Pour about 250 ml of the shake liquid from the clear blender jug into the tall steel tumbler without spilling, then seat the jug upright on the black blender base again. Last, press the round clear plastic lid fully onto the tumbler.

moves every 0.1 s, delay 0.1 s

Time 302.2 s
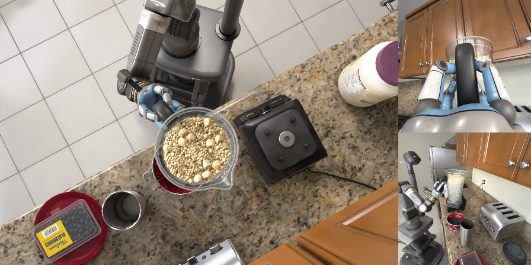C582 R486680283545424453495550414000t500492618i507500617m500505617r496500617e487701369

R477497502495505497500
R477498502495505496500
R477500502495505497500
R477502502496506497500
R476503502496506497500
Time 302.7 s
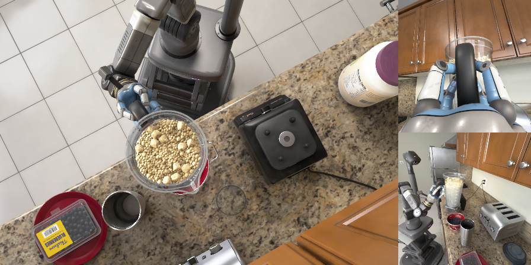C582 R473683284541425448486551415000t500492618i507500617m500505617r496500617e484701367

R477504503496505498500
R477504502496505498500
R478504502496505498500
R479506501497505499500
R479506501497505499500
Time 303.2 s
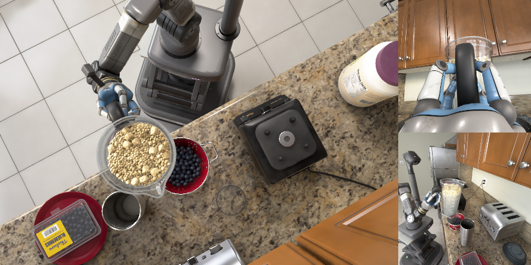C582 R460690284537428441476554419000t500492618i507500617m500505617r496500617e480702364

R481506501497505499500
R482505500497505499500
R484506499498505499500
R485506499498505499500
R487506498498504499500
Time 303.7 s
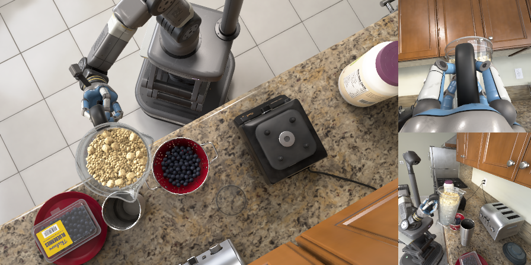C582 R450698283533433433467558426000t500492618i507500617m500505617r496500617e475703361

R489506498498503499500
R490506498498503499500
R491506498498502500500
R492506499498502500500
R493506499498502500500
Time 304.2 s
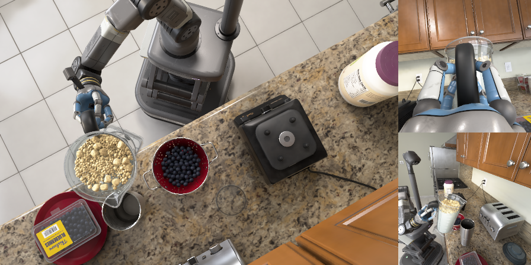C582 R444705281531438428462562431000t500492618i507500617m500505617r496500617e472704359

R495505499498501500500
R496504499498500500500
R498503500497500499500
R498502501497500499500
R499501501498500500500
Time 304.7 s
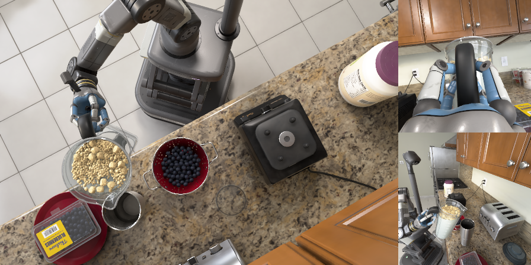C582 R440712280530443424460565435000t500492618i508500617m500505617r496500617e468706358

R500500501
R501499501497500500500
R501498501
R501497501
R501495501
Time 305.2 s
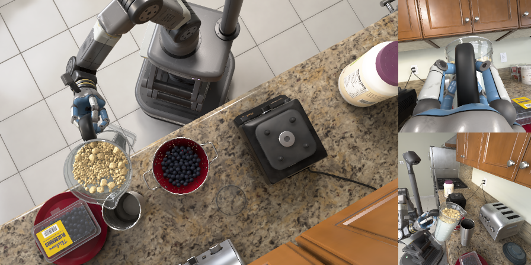C582 R440716280531446422459567438000t500492618i507500617m500505617r496500617e467706357

R501494501495500500500
R502494501
hold
hold
R501493501494500499500
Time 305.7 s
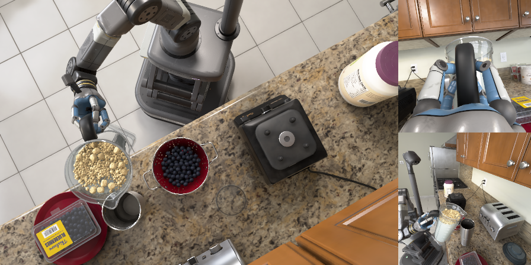C582 R440717280531446422458566438000t500492618i507500617m500505617r496500617e467706357

hold
hold
hold
hold
hold
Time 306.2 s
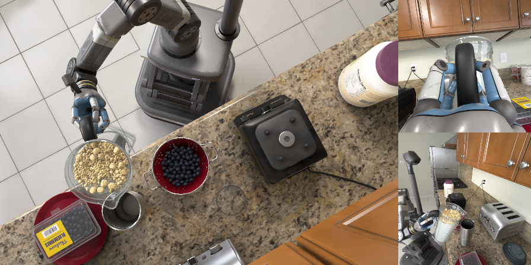C582 R440717280531446422458566437000t500492618i507500617m500505617r496500617e466706357

R502492502
R502491503
R502491502
hold
hold
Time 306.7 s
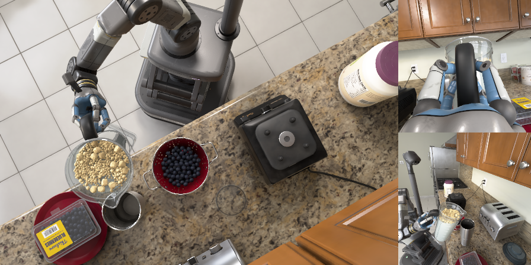C582 R440716281531446422458566437000t500492618i507500617m500505617r496500617e467706357

R501493501
hold
hold
hold
hold
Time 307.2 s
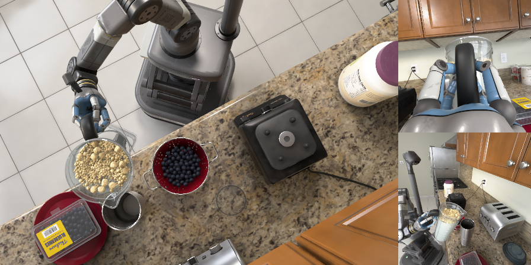C582 R440716281531446422458566437000t500492618i507500617m500505617r496500617e467706357

hold
hold
hold
hold
hold
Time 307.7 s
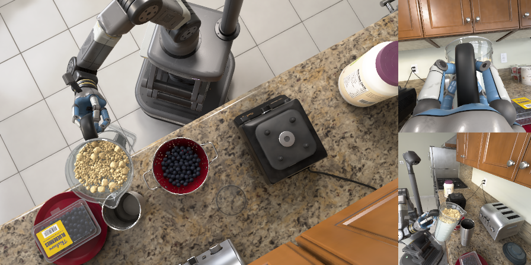C582 R440716281531446422458566437000t500492618i507500617m500505617r496500617e467706357

hold
hold
hold
hold
hold
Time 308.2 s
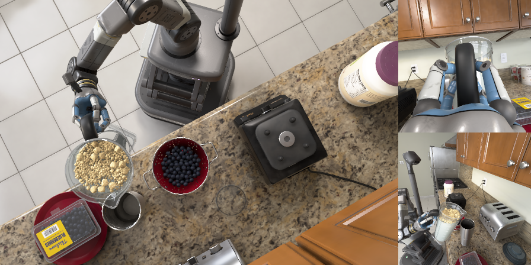C582 R440716281531446422458566437000t500492618i507500617m500505617r496500617e467706357

hold
hold
hold
hold
hold
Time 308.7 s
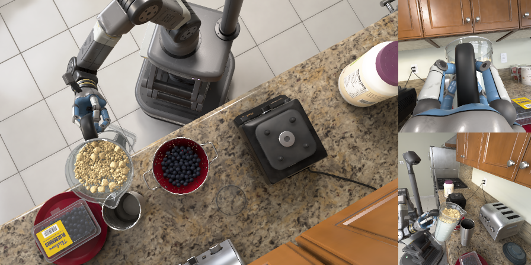C582 R440716281531446422458566437000t500492618i507500617m500505617r496500617e467706357

hold
hold
hold
hold
hold
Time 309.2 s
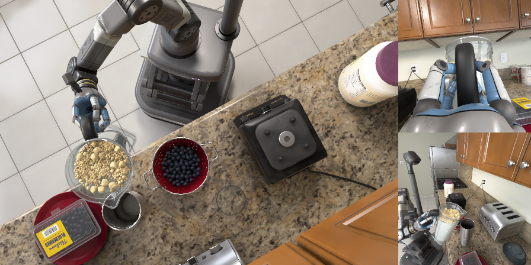C582 R440716281531446422458566437000t500492618i507500617m500505617r496500617e467706357

hold
hold
hold
R501492501496500500500
hold
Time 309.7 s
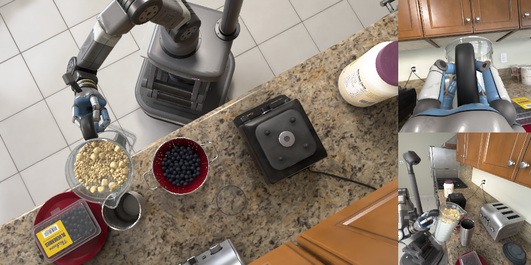C582 R440716281531446422458566437000t500492618i507500617m500505617r496500617e467706357

R501492501497500500500
hold
R501492501498500500500
R501491500498500500500
R501491500498500500500
